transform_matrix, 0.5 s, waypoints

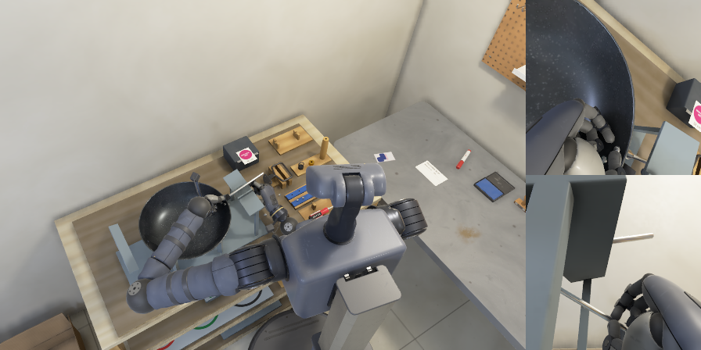R 544 90 113, 72 63 -29, 53 -23 82, 0, tips 18 41 106, 19 55 107, 7 45 63, -11 43 56, -22 42 51. L 491 204 179, 31 -81 -50, -49 -59 65, 4, tips 18 -33 106, 18 -61 108, 7 -44 74, -10 -41 66, -21 -39 60. Base. Camera -417 386 1478, 58 -22 -78, -33 -94 2
right matrix: -0.443 0.532 0.722 0.544 0.745 -0.230 0.626 0.090 0.499 0.815 -0.294 0.113; gripper: 0.000; thumb: 0.018 0.041 0.106; index: 0.019 0.055 0.107; middle: 0.007 0.045 0.063; ring: -0.011 0.043 0.056; little: -0.022 0.042 0.051
left matrix: 0.817 -0.487 0.308 0.491 -0.046 -0.588 -0.807 0.204 0.575 0.645 -0.503 0.179; gripper: 0.004; thumb: 0.018 -0.033 0.106; index: 0.018 -0.061 0.108; middle: 0.007 -0.044 0.074; ring: -0.010 -0.041 0.066; little: -0.021 -0.039 0.060
base: 0.000 0.000 0.000

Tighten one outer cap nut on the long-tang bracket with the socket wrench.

right matrix: -0.442 0.532 0.722 0.544 0.745 -0.231 0.626 0.089 0.500 0.815 -0.295 0.113; thumb: 0.022 0.065 0.088; index: 0.028 0.025 0.075; ring: -0.010 0.043 0.056
left matrix: 0.818 -0.486 0.309 0.492 -0.049 -0.593 -0.804 0.203 0.574 0.642 -0.509 0.178; gripper: 0.000; thumb: 0.017 -0.035 0.106; index: 0.019 -0.054 0.108; middle: 0.007 -0.043 0.073; little: -0.021 -0.039 0.059
